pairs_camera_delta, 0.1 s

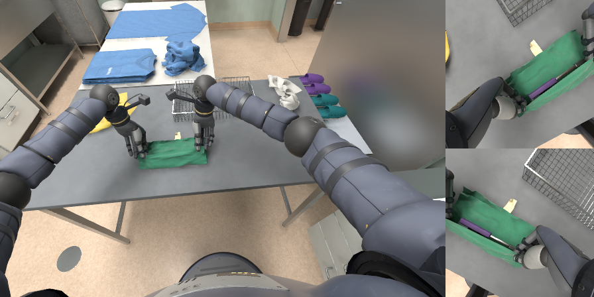R -90 -5 685, -6 99 16, -11 -17 98, 0, tips 14 40 125, 21 52 126, 4 51 125, -12 47 122, -28 49 109. L -283 22 670, 21 96 18, 4 17 -98, 0, tips 14 -42 125, 23 -52 126, 3 -52 126, -13 -47 122, -28 -49 109. Base. Head -6 54. Camera 1438, 0 -58 -81

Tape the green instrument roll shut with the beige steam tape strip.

R: position x=+0 y=-1 z=+3 rotation rx=-1.5 ry=+0.0 rz=+0.0 thumb thumb_x=+2 thumb_y=+13 thumb_z=-4 index index_x=-1 index_y=-10 index_z=-3 middle middle_x=+0 middle_y=-4 middle_z=-2 ring ring_x=+0 ring_y=+1 ring_z=+0 little little_x=+0 little_y=+0 little_z=+0 | L: position x=+0 y=-1 z=+5 rotation rx=-1.5 ry=+0.0 rz=+0.0 thumb thumb_x=+2 thumb_y=-12 thumb_z=-4 index index_x=-2 index_y=+9 index_z=-3 middle middle_x=+1 middle_y=+4 middle_z=-2 little little_x=+0 little_y=-1 little_z=+0 | base forward=+0 left=+0 turn_left=+0.0 | head pan=-0.2 tilt=+0.0
